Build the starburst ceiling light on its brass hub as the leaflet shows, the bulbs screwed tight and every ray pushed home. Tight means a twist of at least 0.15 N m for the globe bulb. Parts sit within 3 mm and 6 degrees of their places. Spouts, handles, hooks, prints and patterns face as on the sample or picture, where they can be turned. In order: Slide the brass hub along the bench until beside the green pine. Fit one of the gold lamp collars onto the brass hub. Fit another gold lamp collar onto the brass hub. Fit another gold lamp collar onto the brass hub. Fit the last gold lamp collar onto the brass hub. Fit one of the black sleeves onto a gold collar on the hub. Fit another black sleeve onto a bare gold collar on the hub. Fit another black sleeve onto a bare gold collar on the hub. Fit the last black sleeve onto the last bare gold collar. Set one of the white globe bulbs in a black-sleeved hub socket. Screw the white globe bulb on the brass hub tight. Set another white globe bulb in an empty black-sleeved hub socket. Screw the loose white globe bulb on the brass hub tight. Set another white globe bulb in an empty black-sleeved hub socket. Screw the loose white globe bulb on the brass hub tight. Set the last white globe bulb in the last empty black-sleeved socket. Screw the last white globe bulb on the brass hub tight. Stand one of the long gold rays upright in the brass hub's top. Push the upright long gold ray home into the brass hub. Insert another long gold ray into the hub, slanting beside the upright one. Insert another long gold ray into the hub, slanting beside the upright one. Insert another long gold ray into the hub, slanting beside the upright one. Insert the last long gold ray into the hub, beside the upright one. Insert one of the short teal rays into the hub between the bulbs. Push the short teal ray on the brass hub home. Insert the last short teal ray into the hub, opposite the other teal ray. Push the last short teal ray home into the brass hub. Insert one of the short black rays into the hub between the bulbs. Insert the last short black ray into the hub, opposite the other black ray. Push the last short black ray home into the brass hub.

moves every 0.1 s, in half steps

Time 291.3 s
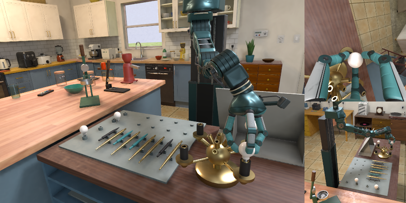C519 R563574369485587453404476485036t500474653i523513652m477513653e559527459

R506500498498586501500t500510497
R505500496498592501500
R505500496500592500500i492495497m511493496
R503500497500578500500
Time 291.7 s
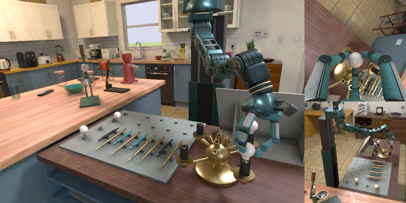C519 R563574369459587472415475546036t500474653i523513652m477513653e569530459

R503500497498564501500t500511496i491495496m512492495
R501500497498556501500t500510496m511493495
R501500497500544500500m511493495
R500500500500522500500t500511496i490494496m513492495
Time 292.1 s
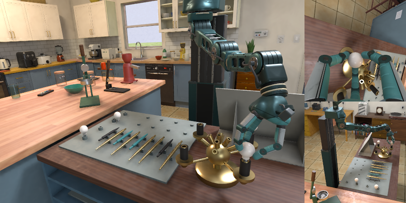C519 R563574369452587488436475573036t500474653i523513652m477513653e574518455

Rt500510497i492495497m511493496
Rm511493496
Rm511493495
Rm511493495
Rt500508497i493496497m509494496
Rt500503499i497498499m503498499
